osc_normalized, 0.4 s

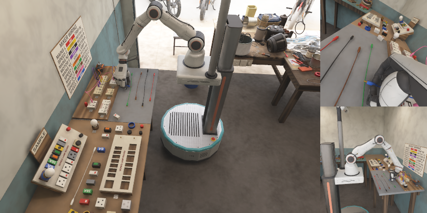R 583 105 -3, -14 2 -99, 18 98 0, 0, tips 25 52 153, 26 81 156, 9 62 101, -14 57 90, -30 56 81. Base. Camera 201 1439 1132, 6 -70 -71, -100 -8 0

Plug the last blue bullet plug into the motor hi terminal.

[-0.004, 0.003, 0.108, 0.000, 0.000, 0.000, 1.00, -0.001, -0.011, 0.006, 0.000, 0.011, 0.007, 0.001, 0.001, -0.035, 0.001, 0.009, -0.040, -0.005, 0.008, -0.027, 0.000, 0.000, 0.000]
